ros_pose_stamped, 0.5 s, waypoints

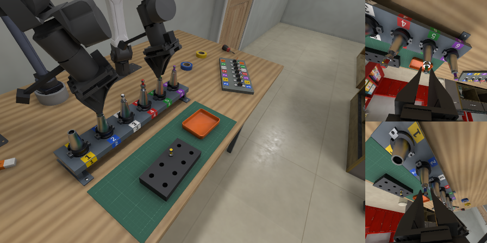R 330 -49 146, 17 39 -91, -91 41 0, 20. L 349 193 147, 42 4 -90, -9 100 0, 20. Camera 686 -269 472, -32 65 -69, 85 52 9
right_pose: {position: {x: 0.3301, y: -0.0487, z: 0.1463}, orientation: {x: -0.531, y: 0.819, z: 0.119, w: 0.181}}
right_gripper: {position: 0.0205}
left_pose: {position: {x: 0.3486, y: 0.1929, z: 0.1471}, orientation: {x: -0.046, y: 0.975, z: 0.011, w: 0.218}}
left_gripper: {position: 0.0204}

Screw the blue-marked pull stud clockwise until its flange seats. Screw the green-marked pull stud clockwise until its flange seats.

right_pose: {position: {x: 0.3335, y: -0.0490, z: 0.1454}, orientation: {x: -0.753, y: 0.620, z: 0.168, w: 0.141}}
right_gripper: {position: 0.0000}
left_pose: {position: {x: 0.3496, y: 0.1924, z: 0.1466}, orientation: {x: -0.344, y: 0.912, z: 0.080, w: 0.207}}
left_gripper: {position: 0.0000}
